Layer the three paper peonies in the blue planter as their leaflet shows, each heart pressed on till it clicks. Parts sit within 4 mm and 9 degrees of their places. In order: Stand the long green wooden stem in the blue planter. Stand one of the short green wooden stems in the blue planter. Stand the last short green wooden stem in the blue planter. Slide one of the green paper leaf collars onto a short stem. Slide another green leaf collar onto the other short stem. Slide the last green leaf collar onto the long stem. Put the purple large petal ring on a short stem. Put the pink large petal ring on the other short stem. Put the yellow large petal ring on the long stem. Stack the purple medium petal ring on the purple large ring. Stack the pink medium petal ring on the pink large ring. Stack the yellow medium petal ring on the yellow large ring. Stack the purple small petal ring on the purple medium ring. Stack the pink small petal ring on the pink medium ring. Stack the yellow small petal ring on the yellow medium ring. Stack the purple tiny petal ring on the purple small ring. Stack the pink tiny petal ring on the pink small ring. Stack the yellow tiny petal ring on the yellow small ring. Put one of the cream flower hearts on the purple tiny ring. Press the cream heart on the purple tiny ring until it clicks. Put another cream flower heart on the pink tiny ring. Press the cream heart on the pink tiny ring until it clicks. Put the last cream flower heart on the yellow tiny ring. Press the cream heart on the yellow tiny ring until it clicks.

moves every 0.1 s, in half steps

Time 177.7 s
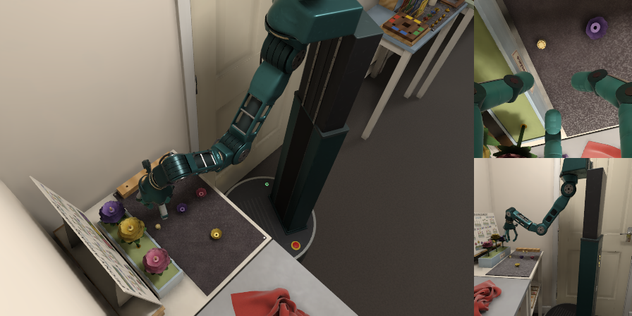C555 R455773390500600500600500492043t500470652i525515652m475515652e512744430

R539584557t500500501i501500500m499500500
R537584555
R537584555m496502502
R535582553t500499500i502501501m498501501
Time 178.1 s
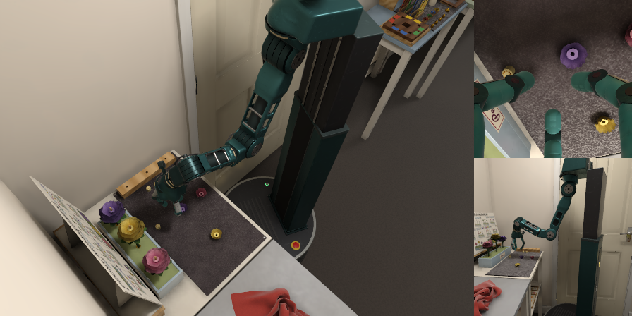C555 R463791402500600500600500492044t500470653i526515652m474515652e523754443

R529572544
R521556530
R511532516
hold
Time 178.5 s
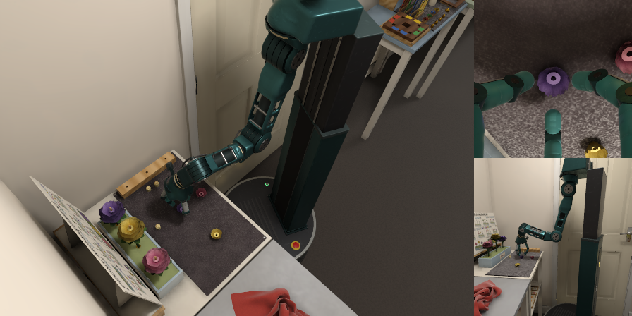C555 R467801407500600500600500492045t500469653i527515653m473515652e531757451

hold
R500500500
R500502500
R500514500
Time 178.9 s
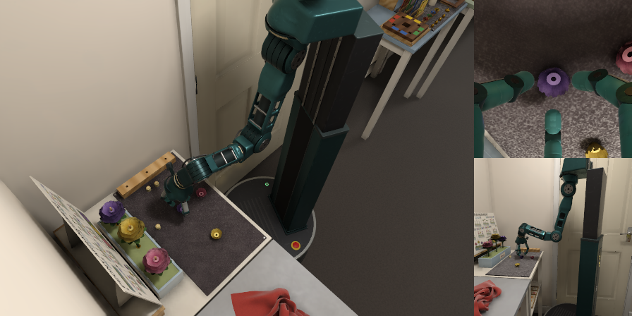C555 R467801407500600500600500492045t500469653i527515653m473515652e531757451

R500528500
R500532500
R500526500
R500514500
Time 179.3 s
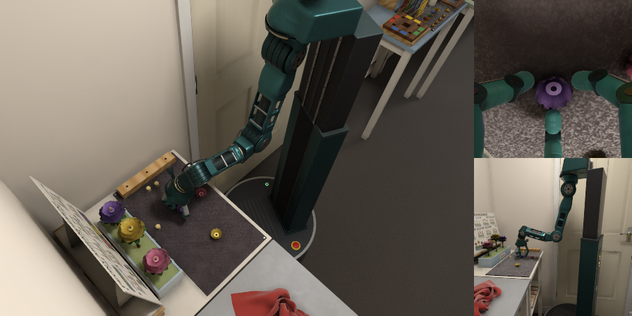C555 R467807407500600500600500492045t500469653i527515653m473515652e531757451

R500506500
hold
hold
Rt500503500i497499500m502499500
Rt500506500i496497500m504497500
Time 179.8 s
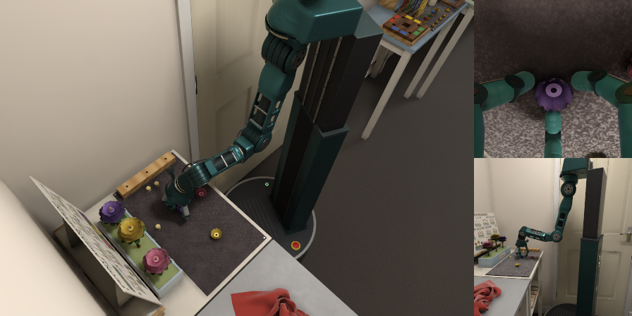C555 R467808407500600500600500492043t500471653i526515653m474515652e531757451

Ri496497500
Rt500506500i495497500m504497500
Ri496497500m504497500
Rt500503499i497498499m503498499
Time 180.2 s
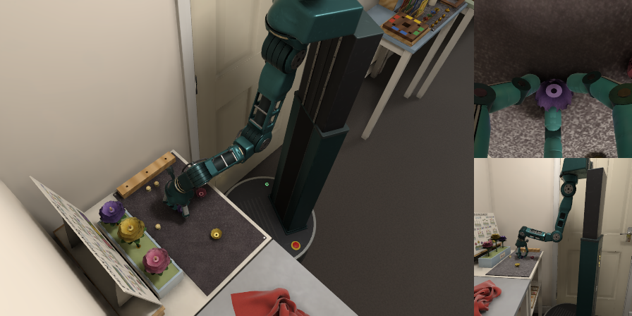C555 R467808407500600500600500492034t500476653i522513653m478513653e531757451

Rt500505497i493496496m507496496
Rt500507496i490494495m510494495
R498496500i491495496
R494476497
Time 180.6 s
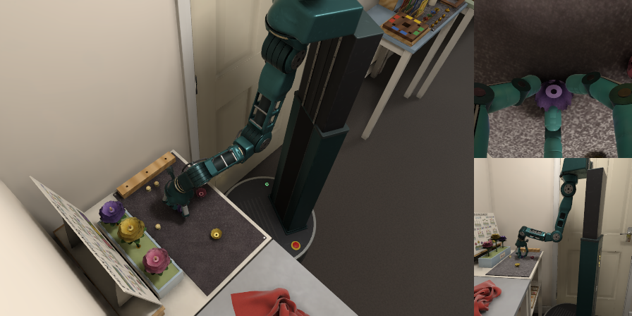C555 R466807407500600500600500492032t500477652i521512652m478512652e531757451

R485452493t500506498
R466436486500502500500
R447426477500504500500
R438422471
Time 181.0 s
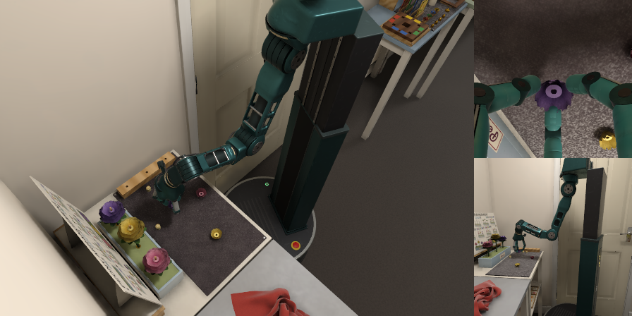C555 R458793404500600500600500490032t500477652i521512652m478512652e525755446

R436422471500502498500
R434422472500504500500
R436424473502504500500
R436424473502504500500
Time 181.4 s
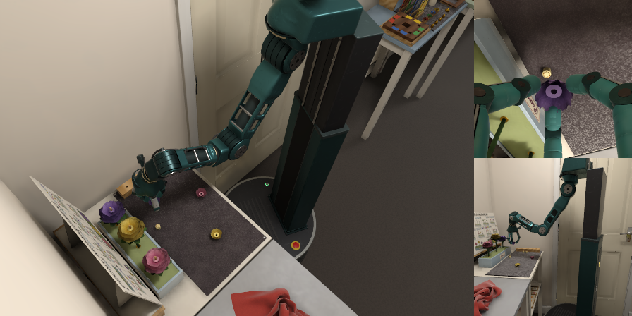C555 R444777398500600501599500488032t500477652i521512652m478512652e510746435

R432426470500504500500
R431428468
R427432467500504502500
R421446466
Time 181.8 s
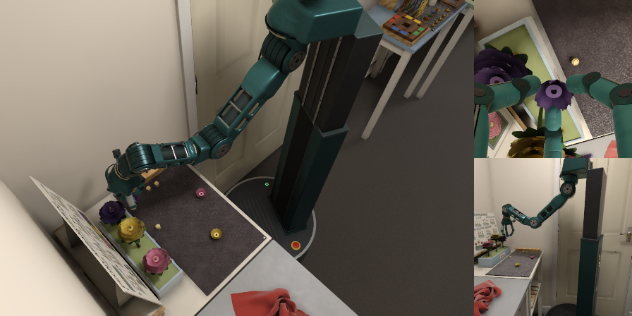C555 R429762391500600501599500485032t500477652i521512652m479512652e496733426

R417464463500504502500
R429488467
R447508477
R472512487498502502500
